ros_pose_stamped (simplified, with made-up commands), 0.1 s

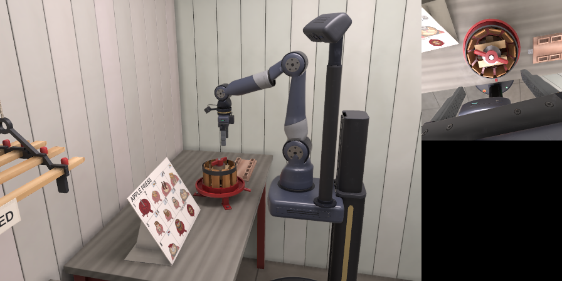R 395 -47 306, 0 0 -100, 13 -99 0, 110. Base. Camera 20 1513 817, 26 -92 -31, -96 -26 -3
pose: {position: {x: 0.3948, y: -0.0469, z: 0.3058}, orientation: {x: -0.998, y: -0.063, z: 0.000, w: 0.001}}
gripper: {position: 0.1096}
base: {forward: 0.0000, left: 0.0000, turn_left: 0.000}

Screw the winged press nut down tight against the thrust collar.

finished: true
